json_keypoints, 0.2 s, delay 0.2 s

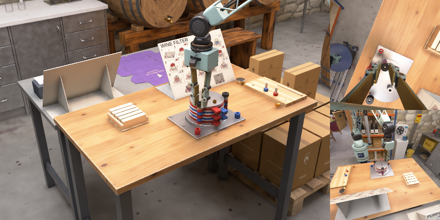R 702 395 123, 0 0 -100, 96 27 0, 30. Camera -432 1356 899, 72 -49 -48, -57 -82 -2
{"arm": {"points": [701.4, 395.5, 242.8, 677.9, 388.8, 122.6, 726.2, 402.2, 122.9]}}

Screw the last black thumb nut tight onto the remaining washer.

{"arm": {"points": [700.2, 395.9, 244.8, 671.6, 388.0, 124.6, 729.9, 403.7, 124.9]}}
